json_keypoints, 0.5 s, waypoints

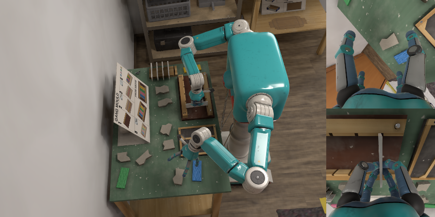R 312 19 69, 1 0 -100, 66 75 1, 5, tips 0 -8 122, 10 0 122, 0 10 122, -9 0 122. L 399 425 145, 43 18 -89, 4 -98 -18, 126, tips 0 73 123, 73 0 123, 0 -73 123, -73 0 123. Base. Camera 348 1031 1509, 9 -56 -82, -99 -1 -11
{"right": {"points": [311.2, 18.4, 188.6, 304.0, 9.5, 68.5, 320.4, 28.1, 68.7], "thumb": [0.0, -8.4, 121.6], "index": [9.7, 0.0, 121.7], "middle": [0.0, 9.8, 122.3], "ring": [-9.1, 0.0, 122.4]}, "left": {"points": [347.5, 403.9, 251.9, 401.6, 353.6, 132.4, 395.4, 497.3, 158.5], "thumb": [0.0, 72.7, 123.1], "index": [72.8, 0.0, 123.1], "middle": [0.0, -72.8, 123.1], "ring": [-72.8, 0.0, 123.1]}, "base": [0.0, 0.0, 0.000]}

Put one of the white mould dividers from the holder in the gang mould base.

{"right": {"points": [313.7, 16.2, 187.1, 306.6, 13.8, 66.9, 320.1, 28.5, 67.5], "thumb": [0.0, 15.6, 102.5], "index": [-24.3, 1.0, 89.7], "middle": [0.0, -26.2, 85.3], "ring": [26.9, 1.0, 85.5]}, "left": {"points": [347.5, 403.9, 251.9, 401.7, 353.6, 132.4, 395.5, 497.2, 158.5]}, "base": [0.1, 0.0, 0.000]}
